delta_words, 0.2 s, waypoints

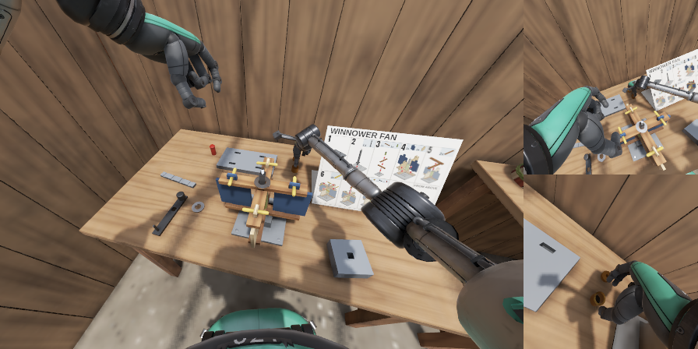R 158 522 585, -1 100 0, 22 1 97, 50, tips 15 15 124, 24 80 125, 7 80 125, -10 40 66, -21 39 60. L -93 141 327, 37 92 -8, -22 1 -98, 35, tips 15 -13 111, 15 -81 112, 6 -44 74, -10 -40 66, -21 -39 59. Base. Head -3 41. Camera 591, 0 73 69, 100 -1 0

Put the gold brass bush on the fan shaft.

R right 0 tipaway 0 open 1t500500500i500500500r500500500l500500500 L right 0 close 1t500500500i500500499m500500500r500499499l500500500 B500500500
